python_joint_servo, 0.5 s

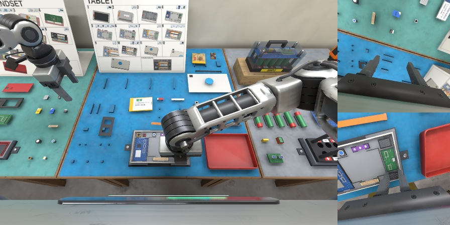R joints 67 18 -107 119 -120 87 107, 245 -42 31, 0 -11 -99, -1 -99 11, 24. L joints 84 61 -99 90 87 -75 -57, 464 351 113, 0 -1 -100, 100 7 0, 75. Torso joints 463. Base. Head 0 58. Camera 109 0 520, 53 0 -85, 0 -100 0
right.servo_j([1.162, 0.309, -1.875, 2.073, -2.091, 1.513, 1.876])
right.gripper.move(0.024)
left.servo_j([1.460, 1.061, -1.726, 1.567, 1.521, -1.315, -0.987])
left.gripper.move(0.075)
torso.move(0.463)
base.move(0.000, 0.000, 0.000)
head.move(0.000, 1.013)

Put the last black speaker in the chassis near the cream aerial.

right.servo_j([1.167, 0.309, -1.868, 2.082, -2.083, 1.521, 1.879])
right.gripper.move(0.027)
head.move(0.000, 1.011)
